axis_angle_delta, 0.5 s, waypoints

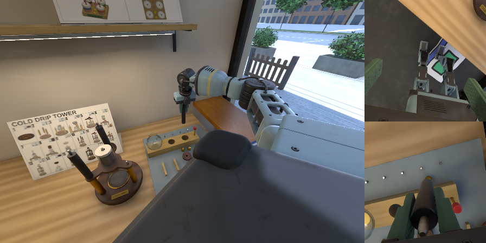R 508 -571 213, 15 -9 -98, -49 -87 0, 24. L 329 159 468, 0 0 -100, 0 -100 0, 110. Base. Head -50 38. Camera 96 -66 635, 51 -60 -62, -77 -64 0

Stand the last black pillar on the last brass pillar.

right position: -1.3 18.4 6.8; rotation: 0.01 0.03 1.00 8.6; gripper: 1.5
left position: 0.0 0.0 0.0
head: 0.0 -0.1
